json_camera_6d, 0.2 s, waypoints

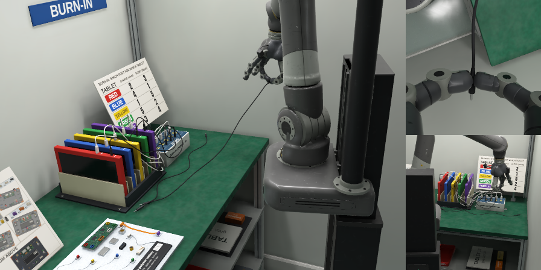R 263 -207 1646, -3 87 50, -69 -38 61, 0, tips 0 -13 158, 30 99 174, 0 10 161, -30 106 171. Base. Camera 854, -6 -91 -41
{"arm": {"position": [0.263, -0.207, 1.646], "rotation": [-0.719, 0.324, -0.615, -0.694, -0.379, 0.612], "gripper": 0.000, "thumb": [0.000, -0.013, 0.158], "index": [0.030, 0.099, 0.174], "middle": [0.000, 0.010, 0.161], "ring": [-0.030, 0.106, 0.171]}, "base": [0.000, 0.000, 0.000]}

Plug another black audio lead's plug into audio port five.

{"arm": {"position": [0.297, -0.236, 1.608], "rotation": [-0.799, 0.280, -0.532, -0.601, -0.372, 0.708], "gripper": 0.000, "thumb": [0.000, 0.003, 0.147], "index": [0.030, 0.097, 0.176], "middle": [0.000, -0.015, 0.143], "ring": [-0.030, 0.110, 0.169]}, "base": [0.000, 0.000, 0.000]}
